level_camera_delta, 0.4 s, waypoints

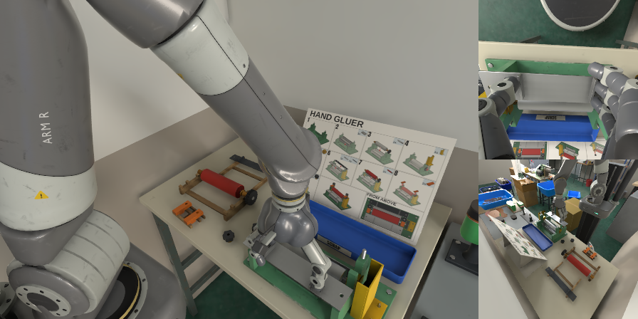R 53 530 383, -1 100 0, -73 -1 69, 118, tips 0 -73 176, 30 53 179, 0 69 178, -30 69 178. Base. Camera 1518, -6 55 83, 99 10 0

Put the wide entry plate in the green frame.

R499503501500500499485t500517501i500500500m500486501r500486501 B500500500
